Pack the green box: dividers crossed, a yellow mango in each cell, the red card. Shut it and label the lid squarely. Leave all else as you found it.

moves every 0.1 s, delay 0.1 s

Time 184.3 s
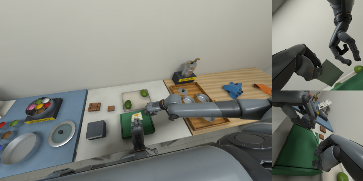C551 R523656319491600502402491519013t517532624i525561624m506562625r487540567e618562280 L502646304483547587509589454000t517464623i524449624m506453624r486458556e428623233

L500500499t501493498m500504498r500499500
hold
R500500500 L499501499
hold
hold
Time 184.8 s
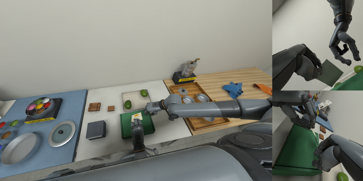C551 R523656319491600502402491519013t517532624i525561624m506562625r487540567e617562280 L502646304483547587509589454000t517464623i524449624m506453624r486457556e428623232

hold
L501505503498501507500
L502511506497502514500
L502512506498502513500
L501511504498502508500
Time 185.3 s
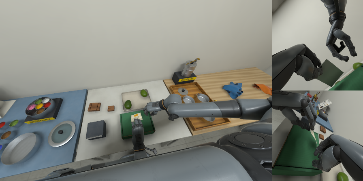C551 R523656319491600502402491519013t517532624i525561624m506562625r487540567e617562280 L502649305479547586499588452000t517464623i524449624m506453624r486457556e428622233

L501510500499501504500
L500511496
L501511493
R498501499 L501511492
R486505497 L502512493
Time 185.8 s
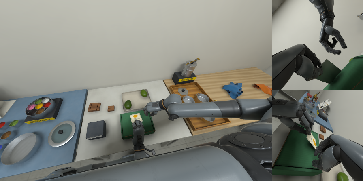C551 R523656319491600502402491519013t517532624i525561624m506562625r487540567e618562280 L503655304477546586492587451000t517464623i524449624m506453624r486457556e429623233

R473509495 L502513493
R467511493 L501513494
R466511493 L500513495
R467511493 L500514495
R471511494 L501513496
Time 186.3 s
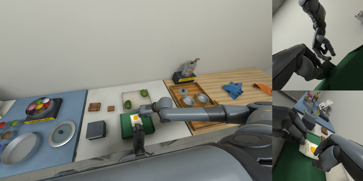C551 R509661316491600501402491519013t517532624i525561624m506562625r487540567e612577281 L503662301477546586492587451000t517464623i524449624m506453624r486457556e433624232

R479512495500499500500 L501508498
R488513497
R495513499
R499512499
R501507500
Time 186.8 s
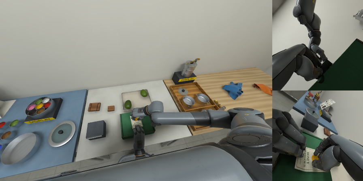C551 R499667314491600501402491518013t517532624i525561624m506562625r487540567e606588282 L504666300477546586492587451000t517464623i524449624m506453624r486457556e435624231

R501505499 L500499499
Lm500505497
hold
R500505500t500499500 Lt500495499i500502500m500504498
R500506500499501497500 Lt500498500i500501500m500501500
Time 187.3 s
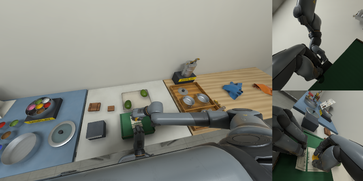C551 R499668314492600502402491518012t517533623i525561624m506562625r487540567e605589282 L504666300477546586492587451000t518464623i524449624m506453624r486457556e434624231

R499506501498501494500 L500498500t500501500i500499500m500499500
R498507501497500492500 L500497500i500498500m500498500
R498507501498500493500t499499501 Lt500502500i500497500m500497500
R500506500499500496500 L500498500t500502499i500497500m500497500
R502506500499500498500i500502501 L500498499t500505499i501492500m500493500r500501502
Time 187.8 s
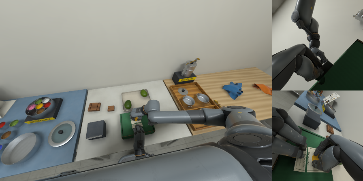C551 R498669315502600499402502519013t517530624i525560624m506560623r487540567e602590286 L504665300477546586492587451001t518467624i524448624m506452624r486457556e434624231

L500498500t499507499i501490500m500486500r500501505
Rt499501500m500503502 L500498499t498507500r500501505
Ri500503501 L500499496t498505500r500501505
Rt499502499 L500500493i500498501r500501505
Ri500504501m500504502 L501499490t497501500r500501504
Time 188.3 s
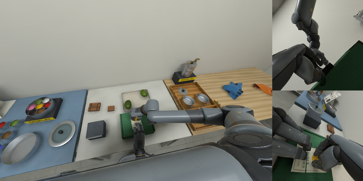C551 R498668315503600499402503518013t517531624i525560624m506560624r487540567e601590286 L504664300477546586492587451022t518476624i525437624m506437624r487458562e434624231

L501499489r500501503
Rm500505503 L502499490t497500499r500501502
Ri500505502m500506503 Lt496500499
Ri500506502 L500500496499500500500t498498500
Rt501500500m500506503 L499501501t501496500
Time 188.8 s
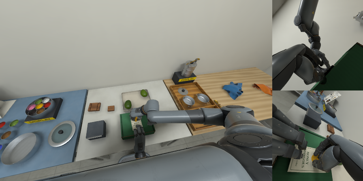C551 R498669315502600499402503518011t516533623i525560624m506560624r487540567e602590287 L505664297477546586492587452023t516476623i525437625m506437624r487460566e434624230

Rt501499500 Lt502495500
Ri501506502m500506503 Lt502495500
L499500502
Rm500507503 L499500503
Ri501507501
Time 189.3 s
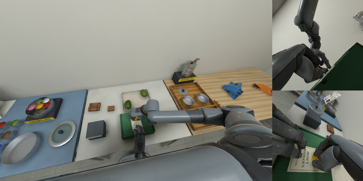C551 R498668315502600499402502518012t517532623i525560625m506560624r487540567e602590287 L504664297477546586492587451018t517471623i525437625m506437624r487460567e434624230

hold
Rm500507503
hold
R502503500 L501499495
R501494500m500508503 L503497483
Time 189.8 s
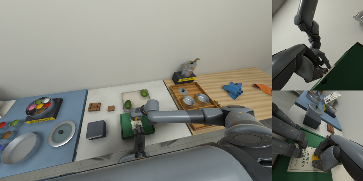C551 R498668315502600499402502518013t517532623i525561624m506561624r487540567e602590287 L504664297477546586492587451017t517470623i525437625m506437624r487460567e434624230

R501489502 L505495473
R500489506i500498500m500501500 L506494468
R501494509i500495499m500495498 L497492469500501499500e491498489
R502498511 L477488472498502497500e469493490
R501502511m500495498 L458486480497502495500e452488491
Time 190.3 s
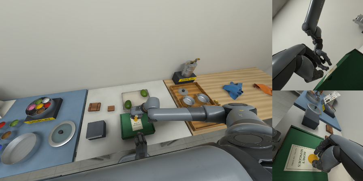C551 R499665316503600498402503518017t517532623i525565625m506566626r487540567e602587288 L505661283478547586492587451017t517470623i525437625m506437624r487460567e432624224

R500508508 L448487488498501495500e448482494
R500511503 L445488493499501496500
R501510501 L445487494499501497500
L447487492498501497500
R501498499 L447486490498501497500
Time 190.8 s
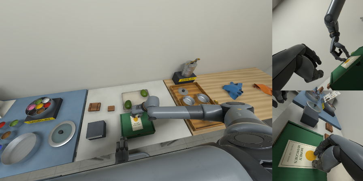C551 R500668320503600498402504518013t517532623i525562625m506561624r487540567e601588289 L479654276485552584497585447017t517470623i525437625m506437624r487460567e405613220

R501493497 L447486489498502497500e457458497
R501489491 L447485489497502497500e461453498
R503491481 L447484490497502497500e465448497
R506496472 L447484491497502497500e470444497
R506501468 L448484492497503498500
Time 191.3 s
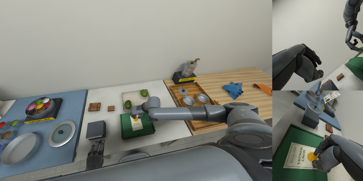C551 R501665315503600498402504518013t517532623i525562625m506561624r487540567e604586286 L451646269492558581500581442017t517470623i525437625m506437624r487460567e382587217

R506505470 L448483494497503498500
R504509478 L451484495497502498500
R502513490 L458486496497502498500
R501512498 L470490497
R500505500 L486496499
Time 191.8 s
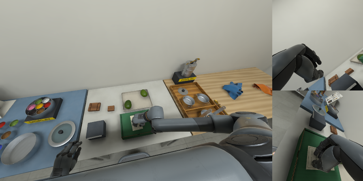C551 R503668303503600498402503519013t517532623i525562625m506561624r487540567e607589279 L424638266499564577500577436017t517470623i525437625m506437624r487460567e373556215

R501498500 L497499500500500500500
R501490500
R501482501m500501500
R500479500
R501482500501501503500
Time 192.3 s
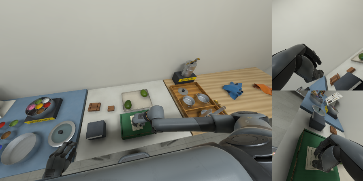C551 R503664303503600498402503519013t517532623i525562625m506561624r487540567e608588279 L420637265500564577500577436017t517470623i525437625m506437624r487460567e373552214

R505488500503503509500
R514493501505504514500 L500500500
R525496503506504515500
R533498504506505515500
R538498505506505515500
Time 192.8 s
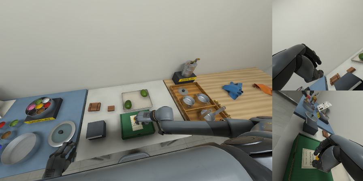C551 R508658304486599505404485524014t517532623i525562625m506562624r487540567e617581269 L420637265500564577500577436017t517470623i525437625m506437624r487460567e373552214

R541498504506505515500
R541498503507506514500
R541498502507507514500
R541496500508507514500
R540495500508508513500
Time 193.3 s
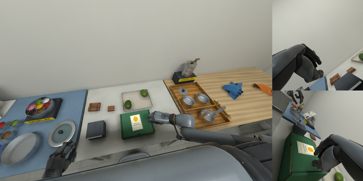C551 R529656307460590519415456531014t517532623i525562625m506562624r487540567e625571248 L420637265500564577500577436017t517470623i525437625m506437624r487460567e373552214

R540495499508509512500
R540494499508509512500
R541493498508509512500
R539493497508509512500
R535494497508508511500
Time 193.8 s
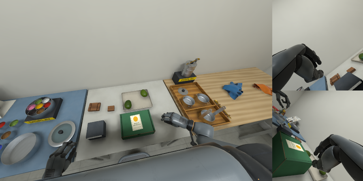C551 R550652307445575538434434534014t517532623i525562625m506562624r487540567e625567234 L420637265500564577500577436017t517470623i525437625m506437624r487460567e373552214

R527495497506507508500
R514498499
R503500500501501501500
hold
hold
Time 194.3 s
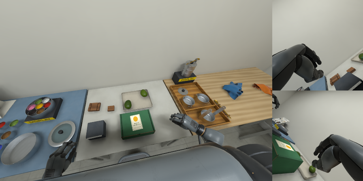C551 R561649306441564549445424534014t517532623i525562625m506562624r487540567e624567229 L420637265500564577500577436017t517470623i525437625m506437624r487460567e373552214

hold
hold
L501500498
hold
hold
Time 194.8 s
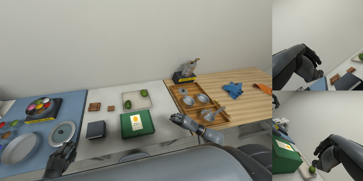C551 R561649306441564549445424534014t517532623i525562625m506562624r487540567e624567229 L420637265500564577500577436017t517470623i525437625m506437624r487460567e373552214

hold
hold
hold
hold
hold
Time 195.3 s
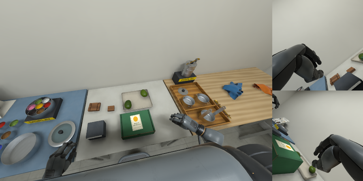C551 R561649306441564549445424534014t517532623i525562625m506562624r487540567e624567229 L420637265500564577500577436017t517470623i525437625m506437624r487460567e373552214

hold
hold
hold
hold
hold
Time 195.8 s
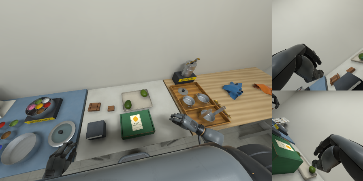C551 R561649306441564549445424534014t517532623i525562625m506562624r487540567e624567229 L420637265500564577500577436017t517470623i525437625m506437624r487460567e373552214

done
